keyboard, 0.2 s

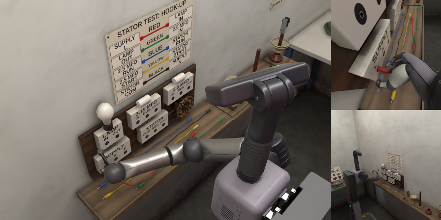R -243 1083 785, -68 65 34, 69 42 59, 14, tips 15 21 91, 14 58 91, 5 36 62, -9 33 57. Base. Camera 1181, -1 70 72, 100 1 0

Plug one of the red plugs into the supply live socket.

> x1 thumb 0 1 0 ring 1 1 -1
